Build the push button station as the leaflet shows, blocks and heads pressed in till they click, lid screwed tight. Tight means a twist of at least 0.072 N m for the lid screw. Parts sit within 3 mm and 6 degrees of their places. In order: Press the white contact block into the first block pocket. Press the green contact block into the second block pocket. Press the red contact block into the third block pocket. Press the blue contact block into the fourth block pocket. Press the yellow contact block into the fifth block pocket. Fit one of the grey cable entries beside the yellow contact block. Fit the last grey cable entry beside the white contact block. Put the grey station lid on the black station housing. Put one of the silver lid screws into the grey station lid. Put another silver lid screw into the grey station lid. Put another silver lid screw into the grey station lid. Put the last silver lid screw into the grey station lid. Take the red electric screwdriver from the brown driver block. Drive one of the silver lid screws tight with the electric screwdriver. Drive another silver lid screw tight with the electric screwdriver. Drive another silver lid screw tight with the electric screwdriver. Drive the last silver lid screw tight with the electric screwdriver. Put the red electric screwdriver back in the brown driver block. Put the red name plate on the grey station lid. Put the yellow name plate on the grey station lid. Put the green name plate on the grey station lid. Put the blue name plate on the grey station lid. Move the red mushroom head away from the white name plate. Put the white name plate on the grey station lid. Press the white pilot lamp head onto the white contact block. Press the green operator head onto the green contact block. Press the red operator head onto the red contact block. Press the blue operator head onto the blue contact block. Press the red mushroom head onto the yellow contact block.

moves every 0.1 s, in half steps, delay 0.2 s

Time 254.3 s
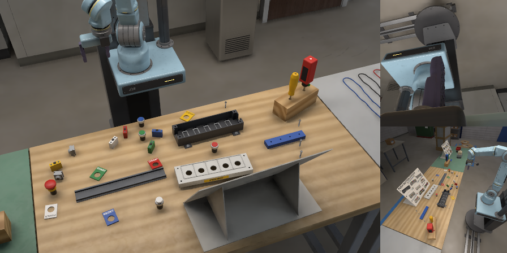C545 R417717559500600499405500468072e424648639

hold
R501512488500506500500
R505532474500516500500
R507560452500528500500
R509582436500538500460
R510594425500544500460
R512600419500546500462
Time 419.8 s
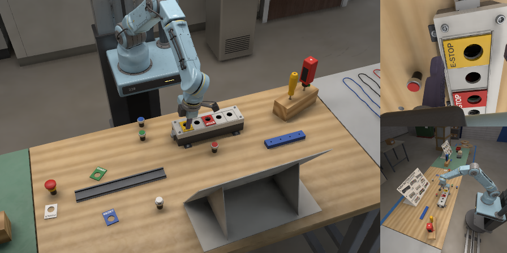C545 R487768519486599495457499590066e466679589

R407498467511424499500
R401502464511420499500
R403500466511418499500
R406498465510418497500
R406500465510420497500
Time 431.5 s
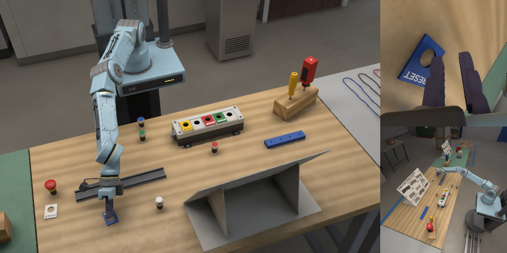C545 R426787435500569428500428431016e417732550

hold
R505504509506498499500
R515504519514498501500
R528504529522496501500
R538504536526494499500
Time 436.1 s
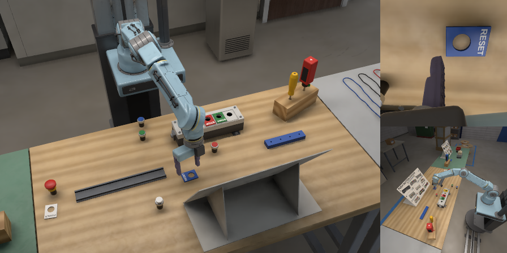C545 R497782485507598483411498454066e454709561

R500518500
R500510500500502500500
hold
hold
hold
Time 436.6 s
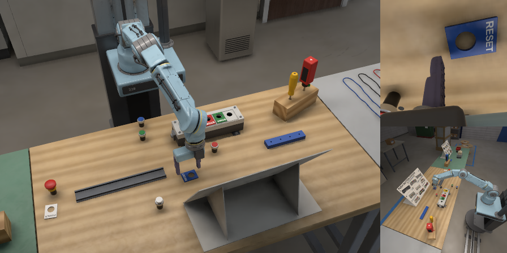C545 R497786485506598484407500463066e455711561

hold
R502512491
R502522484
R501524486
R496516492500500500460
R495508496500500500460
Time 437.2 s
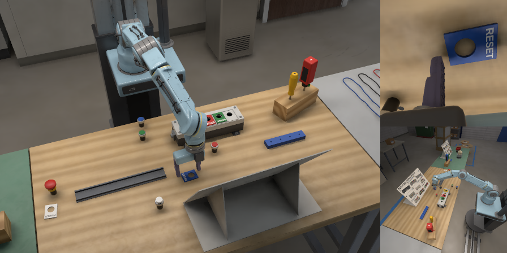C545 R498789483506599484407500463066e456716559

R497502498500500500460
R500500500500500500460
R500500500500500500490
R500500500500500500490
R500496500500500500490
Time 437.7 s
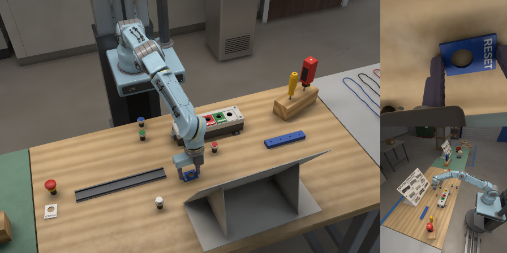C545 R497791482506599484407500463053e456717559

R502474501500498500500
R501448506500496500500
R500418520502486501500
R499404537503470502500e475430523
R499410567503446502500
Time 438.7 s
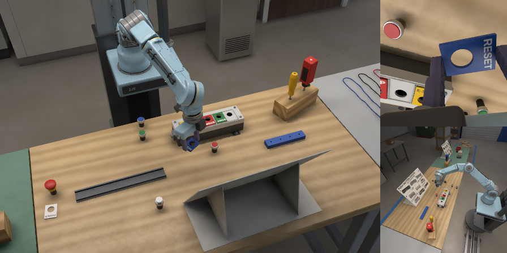C545 R497765506511599493448499415053e442687571

R499500600502420497500
R499502587501432496500e459480514
R499512567501446496500
R501522548501462496500
R502530527502480497500
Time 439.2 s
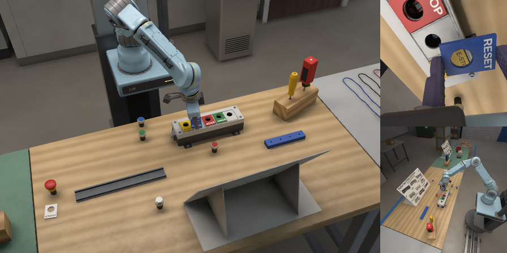C545 R497765533515599503518500402053e431679577

R500528507501494498500
R500520500
R500510500
hold
hold
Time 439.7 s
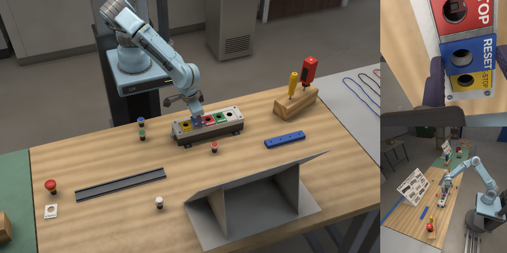C545 R497772537516598506531500405053e430681575

hold
R500508500498498499500
R501514498497498500500
R500514497
R500510500
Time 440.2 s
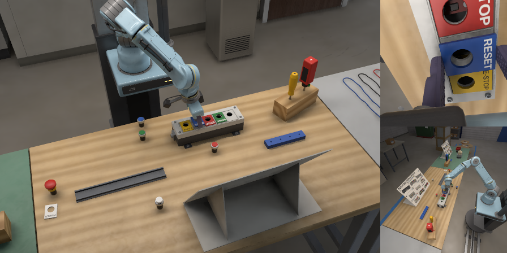C545 R497773537517598505532500405053e430682575

R500506500
hold
hold
R500502500500500500514
R500502500500500500506
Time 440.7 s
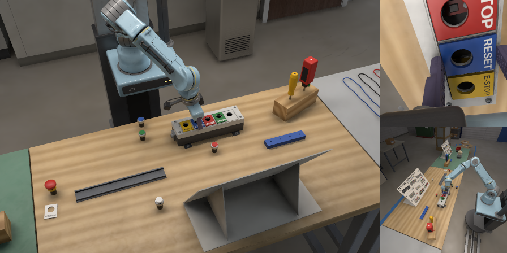C545 R497775537516599505532499405053e431682574

hold
hold
hold
R499500502
R497486500500502500500
R492466497500504500500
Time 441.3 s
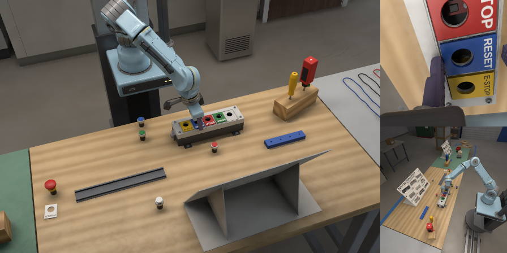C545 R497774537516599505532499405059e431682574

R477458487500510500492
R457466474499518502500
R436480458498528503500
R417492447498538503500
R403498439498544503500
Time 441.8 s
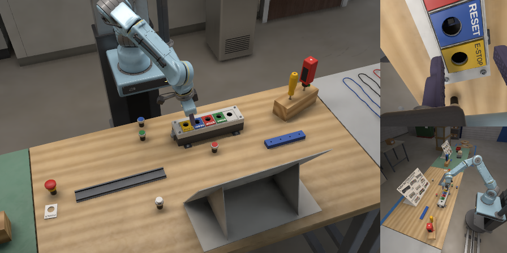C545 R487766532515599501518499402051e426677579

R393500436496548502500
R392502434496548502500
R387500431496550502500e458508498
R391500432496550499500e459512494
R390500430494550498500e463512492
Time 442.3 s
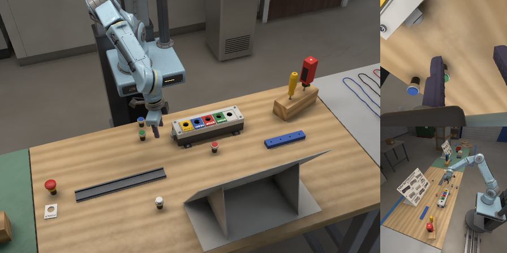C545 R459766514512599492474496404051e415677580

R391500432494548498500e467516490
R391500432494548498500e467522487
R390500430492550497500
R391500432494548495500
R393500433492548494500
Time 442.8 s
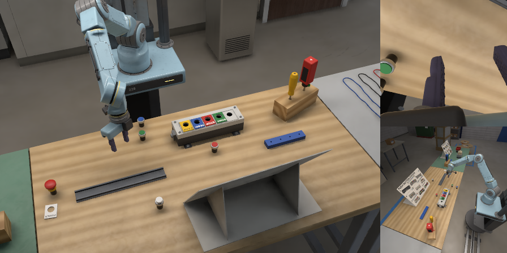C545 R428766495509598482432492427051e406682577

R391500432492548494500
R388500432493548492500
R393502433492548491500
R399500438492546491500
R410500443492540491500
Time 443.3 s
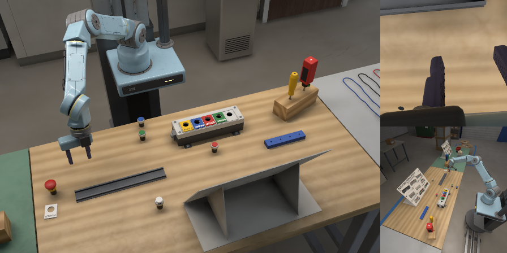C545 R398766477505596472407495465051e397694569

R425510453493532492500
R444526465494524495500
R464534478495516496500
R483534489
R495524496
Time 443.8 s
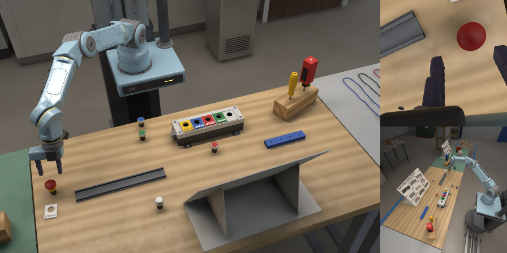C545 R380770466503594466400500492051e393710562

R501514498
hold
hold
hold
R496516492
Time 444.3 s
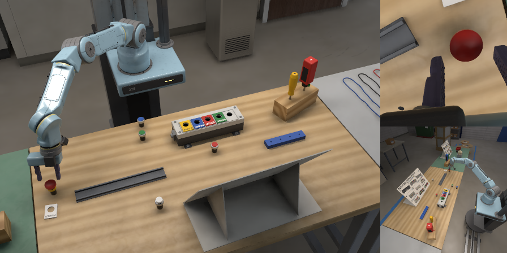C545 R379774465503594466400500492051e392712562

R493530487
R491538488
R491528495500502500460
R496518499500502500460
R498506499500500500460
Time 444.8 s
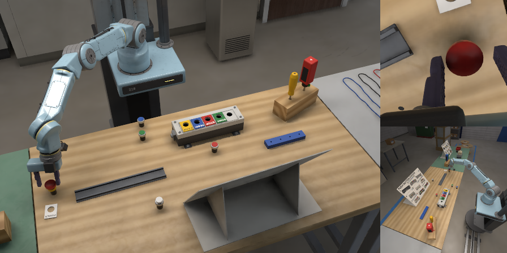C545 R377781463503594466400500493049e392719559

R500500500500500500460
hold
hold
R502496501
R506480505500498500500
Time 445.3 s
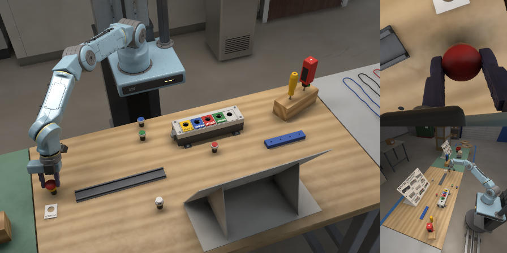C545 R377781463503594466400500493036e392719559

R516464512
R534468528500496500500
R554482544500492500500e500420536
R573494556500490500500e505418539
R584498565500488500500e515420539
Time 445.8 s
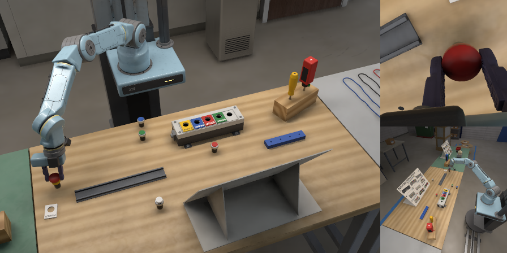C545 R384775469504594466401500489036e392706564

R590500569500488500500e524426538
R592500573502488501500
R582502563502488501500
R565506550501490498500
R542516534501494498500
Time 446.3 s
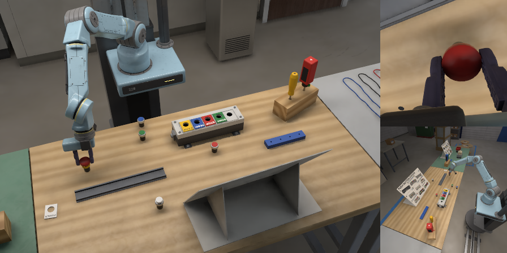C545 R408775487507594466402499479036e399687574

R522526517500496500500
R511526506
R502518501
R500508500
R500504500
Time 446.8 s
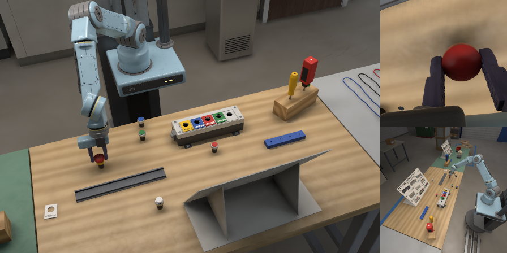C545 R414781492508594467403500475036e402685575

hold
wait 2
R500502500
hold
R500502500
R500500500500500500515
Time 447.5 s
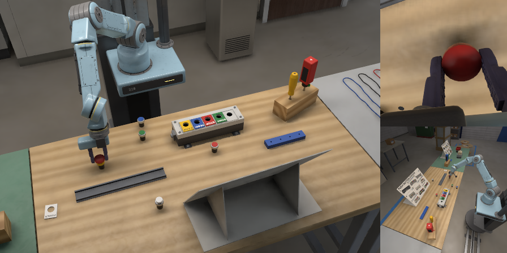C545 R414781492508594467403500475036e402686574

R500500500500500500512
hold
hold
hold
R502500501
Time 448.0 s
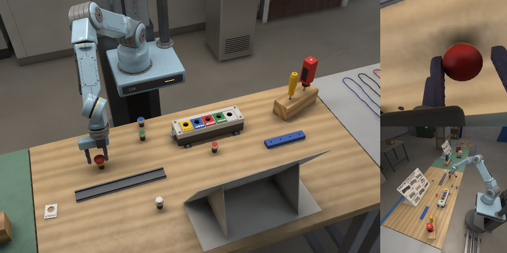C545 R414781492508594467403500475048e402686574

R506496502
R504476501
R500456497500498500500
R487452485496492505500
R472460468491482511468
R456478446487470520500
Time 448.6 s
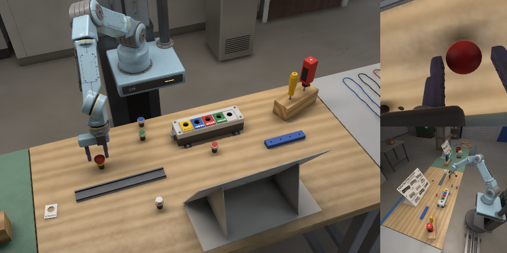C545 R415775491508594466403499474048e402683577

R439494428482460529500
R425500410479452537500
R414498399476446545500
R408498394477446550500
R411500396479448550500
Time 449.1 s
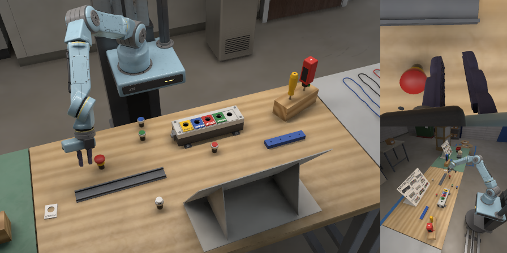C545 R399771473498589454422470445016e396694570

R419504405483452548500
R431514419484460543500
R449538438489472534500
R463560456492482524500
R481556475495490514500
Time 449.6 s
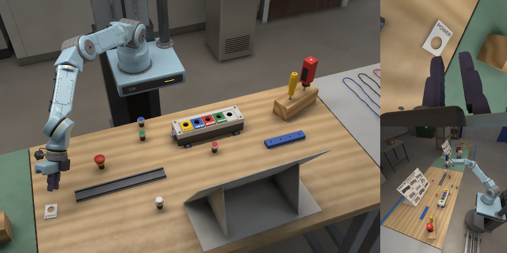C545 R377772448486577437472436428016e392719559

R495538491
R501522498
R500512500
R500504500
hold
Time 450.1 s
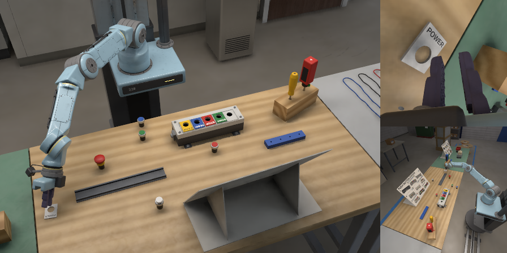C545 R374783444484574435482433428016e392728557

hold
hold
R500514500503500500500
R498528499
R498528499
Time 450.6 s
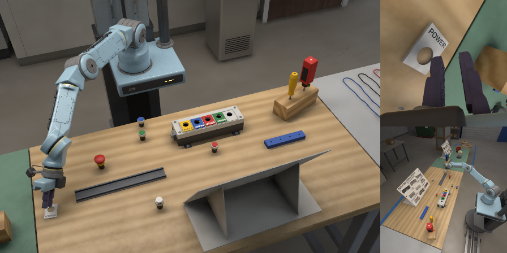C545 R374784444484574435482433428016e393729556

R499518502
R500510500
R499506502503500500500
R500502510508500499500
R501502521515500497500
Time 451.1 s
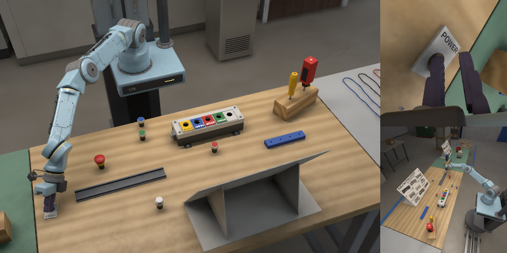C545 R374789444484575436482434427016e393732555

R502502534522500494500
R502504544528502494500
R501504548530502493500
R502504550529502492500
R502502550522502494500
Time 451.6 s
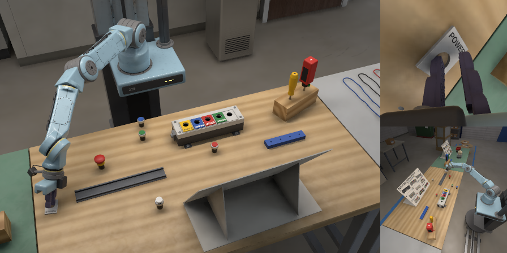C545 R374790452487586451478449417016e392729556

R502502550514500498500
R501502551507500498500e471444528
R501500551e467442533
R503500552501502498500e476444532
R505500549500502500500e484448528
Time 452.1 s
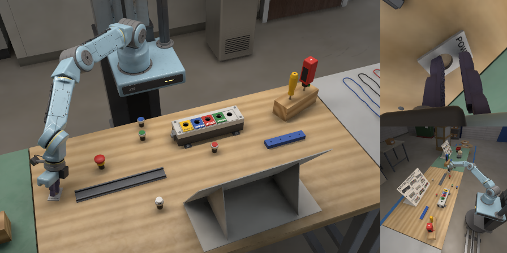C545 R374790466490593464476462411016e386716563

R502500540
R501500531
R501502518
R500500510
hold
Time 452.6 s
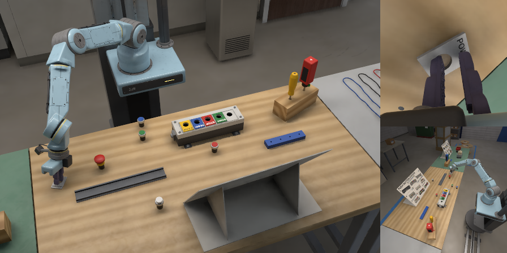C545 R375790477490593463475462411016e383706568

hold
R500502500500502500500
hold
hold
R500494497
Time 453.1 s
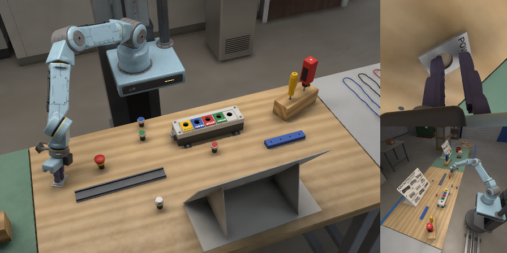C545 R375790477490593464474462411016e383706568

R500486497503500500500
R499468502506498499500
R497458508511496499500
R494468518526492495500
R495486526539488492540
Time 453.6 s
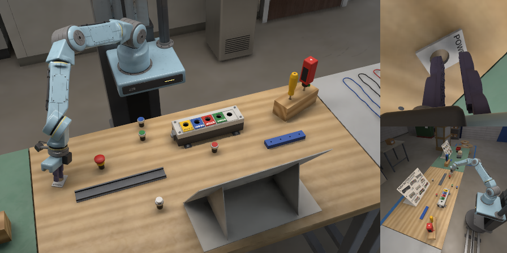C545 R375786477490594467475465410016e383704569

R495498529542488492540
R495502526536490492540
R497512518525492494536
R500520507511496496500
R500516503
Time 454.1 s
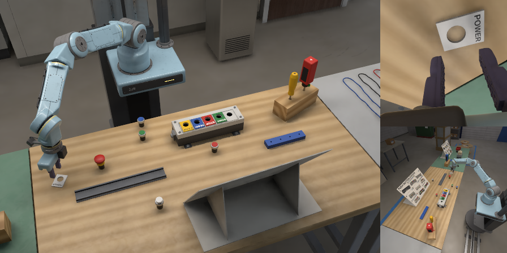C545 R373783484499600497483497402050e385713564

R499508502503500500500
R499504502
hold
hold
R508512496
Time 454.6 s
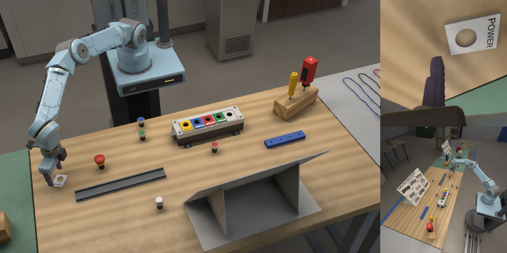C545 R373786485500600501484501401066e386716563

R515526491
R513526490
R505516491499500502460
R501508496497500500460
R500504497500500500460
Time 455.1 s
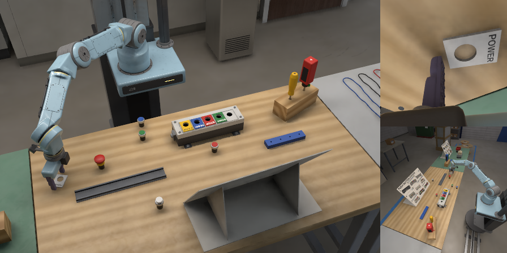C545 R376790483500600501484501401066e387719561

R500500500500500500460
R501500498500500500490
R500498500500500500490
R500496500500500500490
R502472501
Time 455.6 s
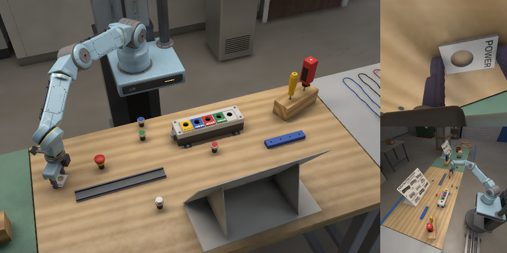C545 R376791483500600500484500401053e387720561

R505444504
R521412509500498500500
R541398516500496500500
R570406531500494500500
R594434542501492498500e522414540
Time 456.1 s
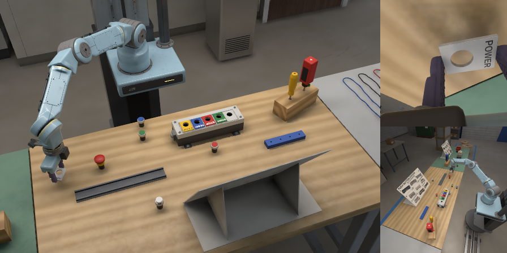C545 R379776484500600500485500401053e390707564

R612462548501490498500e526422538
R617484552500488500500e533434533
R623496554500488500500e539444528
R624498555500488500500e543454523
R621500553500490500500e544462518
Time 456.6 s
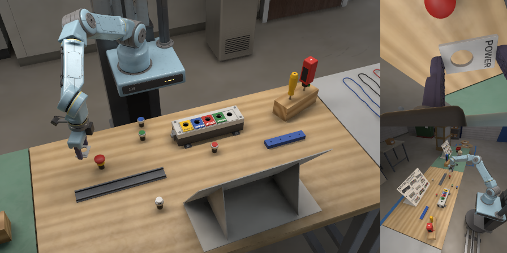C545 R407764496500600500494500400053e399687574

R621500553501490498500
R624500552501488498500
R619500551500488500500
R619500551500488500500
R623500554500490500500
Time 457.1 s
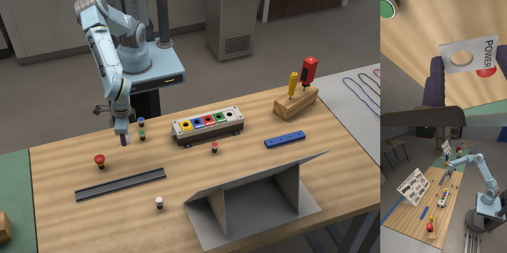C545 R440764510500600500505500400053e412678579

R621500553500490500500
R621500553500488500500e557496501
R624498552500488500500e558500499
R619500551500490500500
R623500554500488500500
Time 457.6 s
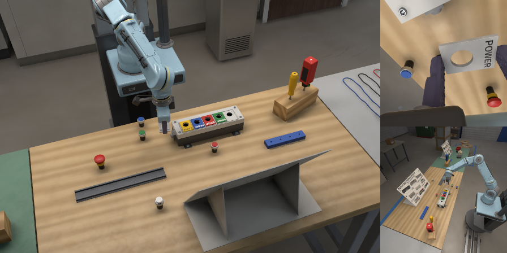C545 R474763525500600500515500401053e428676580

R621500553501488498500
R619500551501490498500
R619500551500490500500
R609500546500490500500
R591504539500490500500
